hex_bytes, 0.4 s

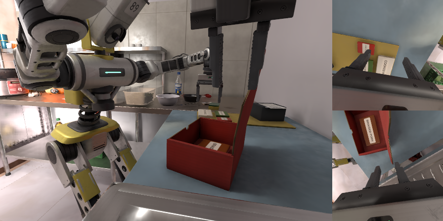R 101 11 245, 14 97 22, 85 0 -53, 39. L 206 135 776, 0 100 -1, -97 0 22, 88. Base. Camera 249, 0 24 97, 100 -1 0

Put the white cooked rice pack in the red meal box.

800800800800800800A5350087687D7EF7FC7F232E800800800
